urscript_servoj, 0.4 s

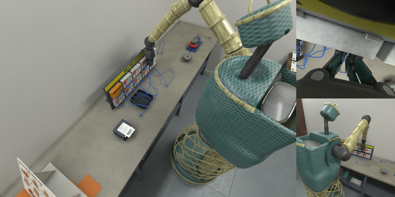R joints 130 1 13 96 -19 -36 12, 790 -117 973, 2 0 -100, 19 -98 1, 10. Torso joints 710. Base. Camera 13 668 1912, 43 -41 -81, -72 -69 -4
servoj([2.2733, 0.0174, 0.2228, 1.6687, -0.3262, -0.6219, 0.2017])
rq_move(231)
set_torso([0.710])
set_base([0.000, 0.000, 0.0000])

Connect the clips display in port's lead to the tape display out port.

servoj([2.2827, 0.0192, 0.2192, 1.6851, -0.3293, -0.5929, 0.2038])
rq_move(197)
set_base([0.000, 0.000, 0.0009])
